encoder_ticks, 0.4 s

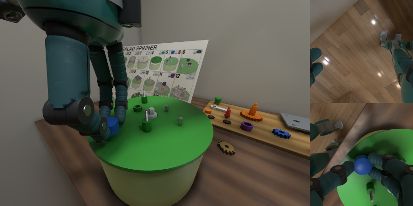R joints 121 39 -95 117 108 -66 108, 319 10 141, 0 3 -100, 98 -19 -1, 17, tips 0 -17 145, 12 17 146, -12 17 146. L joints 90 128 -55 127 -56 101 -63, 233 419 302, 1 0 -100, -1 -100 0, 112, tips 0 65 146, 12 -64 147, -12 -64 147. Torso joints 478. Base. Head -14 24. Camera 198 -22 216, 89 -22 -41, -24 -97 0
3427,2493,970,3383,3276,1302,3275,17,0,-17,145,12,17,146,-12,17,146,3074,3500,1417,3489,1413,3196,1327,112,0,65,146,12,-64,147,-12,-64,147,478,0,0,2048,1889,2322

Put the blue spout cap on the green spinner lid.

3420,2489,964,3386,3263,1309,3281,2,0,-8,141,12,9,144,-12,9,144,3074,3501,1417,3489,1413,3196,1328,112,0,66,146,12,-64,147,-12,-65,147,478,0,0,2048,1889,2322
